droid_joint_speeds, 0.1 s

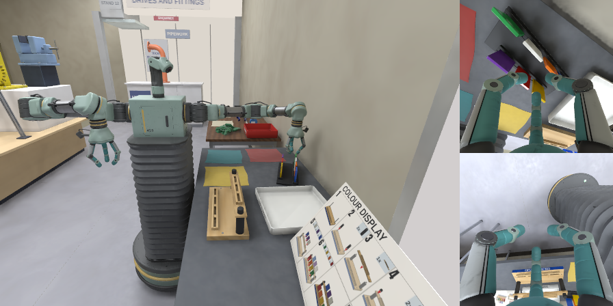R joints 104 39 -87 121 -113 115 82, 401 -149 230, 0 1 -100, -79 61 0, 44, tips 0 -30 146, 26 15 147, -26 15 146. L joints 98 115 -86 75 -139 124 -25, 107 762 155, 0 0 -100, 52 85 0, 35, tips 0 26 147, 22 -13 147, -22 -13 146. Torso joints 341. Base. Camera 1294 307 617, -93 7 -37, 7 100 1

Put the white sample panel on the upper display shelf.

[0.00, 0.00, 0.00, 0.00, 0.00, 0.00, 0.00, 0.69, 0.000, 0.000, 0.000, 0.000, 0.000, 0.000, 0.000, 0.000, 0.000, 0.21, 0.00, -0.26, -0.30, 0.04, -0.20, 0.31, 0.75, 0.000, 0.000, 0.000, 0.000, 0.000, 0.000, 0.000, 0.000, 0.000, 0.000, 0.000, 0.000, 0.00]
